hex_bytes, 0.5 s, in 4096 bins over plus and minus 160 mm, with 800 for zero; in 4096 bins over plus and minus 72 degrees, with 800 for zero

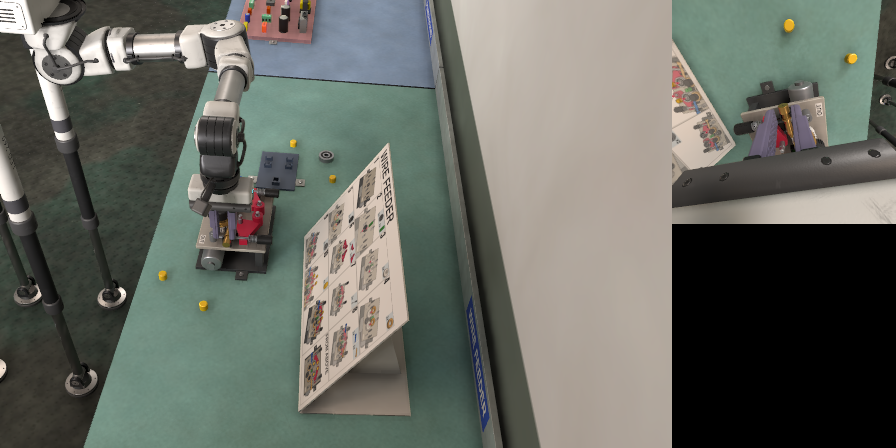R -155 902 906, 0 100 -1, -100 0 3, 19. Base. Camera 1016, 5 69 72, 100 -7 0

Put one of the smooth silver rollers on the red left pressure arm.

4298E67547F97FF738886800800800
